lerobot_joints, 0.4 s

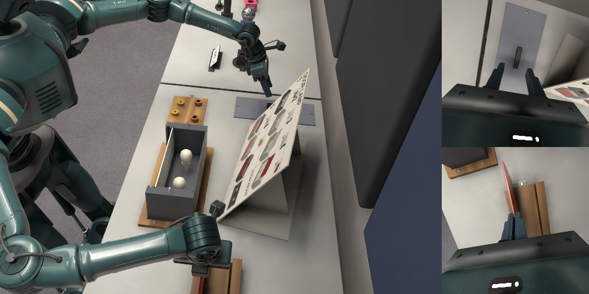R joints 65 52 -59 77 -88 90 -70, 525 -311 106, -1 35 -94, 100 0 -1, 3. L joints 84 47 -95 59 -95 57 14, 654 400 88, 41 0 -91, 0 -100 0, 45. Torso joints 427. Base. Camera 573 -832 927, -4 74 -67, 99 10 5
{"right_j1.pos": 64.9, "right_j2.pos": 52.4, "right_j3.pos": -59.4, "right_j4.pos": 76.7, "right_j5.pos": -87.8, "right_j6.pos": 89.6, "right_j7.pos": -69.5, "right_grip.pos": 2, "left_j1.pos": 84.3, "left_j2.pos": 46.9, "left_j3.pos": -94.8, "left_j4.pos": 58.8, "left_j5.pos": -94.5, "left_j6.pos": 56.7, "left_j7.pos": 14.3, "left_grip.pos": 41, "t1.pos": 426.9, "forward.pos": 0.0, "left.pos": 0.0, "turn_left.pos": 0.0}

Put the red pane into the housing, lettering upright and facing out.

{"right_j1.pos": 66.4, "right_j2.pos": 52.8, "right_j3.pos": -59.0, "right_j4.pos": 77.4, "right_j5.pos": -87.3, "right_j6.pos": 91.4, "right_j7.pos": -68.6, "right_grip.pos": 0, "left_j1.pos": 84.3, "left_j2.pos": 47.1, "left_j3.pos": -94.8, "left_j4.pos": 59.0, "left_j5.pos": -94.5, "left_j6.pos": 56.7, "left_j7.pos": 14.3, "left_grip.pos": 41, "t1.pos": 427.0, "forward.pos": -0.1, "left.pos": 0.0, "turn_left.pos": 0.0}
